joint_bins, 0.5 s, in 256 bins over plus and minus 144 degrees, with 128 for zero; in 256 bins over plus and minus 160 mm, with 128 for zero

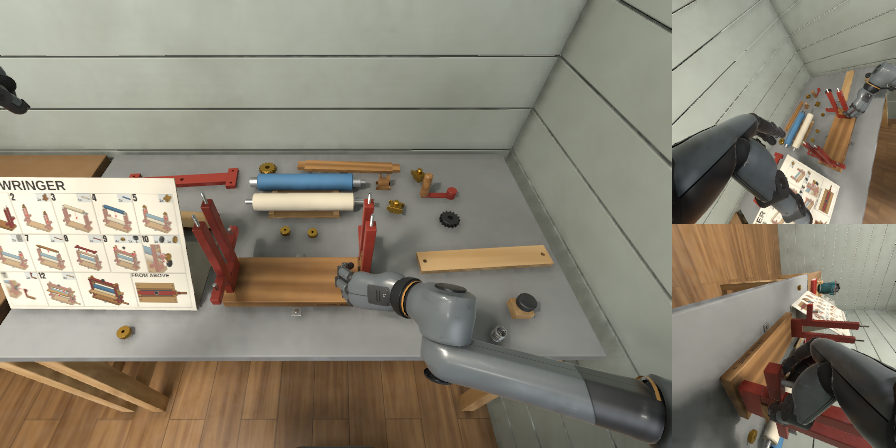R joints 14 58 -65 125 -7 -29 -12, 456 -59 104, 75 -1 -66, -3 100 -5, 37, tips 17 20 124, 26 74 125, 6 74 125, -15 74 121. L joints 3 77 53 128 113 -104 8, 370 349 524, 1 -1 -100, -82 57 -1, 96, tips 17 13 122, 29 -106 123, 6 -107 125, -18 -107 121. Torso joints 696. Base. Head 0 50. Camera 127 0 685, 64 0 -77, 0 -100 0

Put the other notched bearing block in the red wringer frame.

125 132 128 136 125 124 130 100 128 128 128 128 128 128 128 128 128 128 128 128 128 128 128 128 128 128 128 255 128 128 128 128 128 128 128 128 128 128 128 128 128 128 128 128 128 128
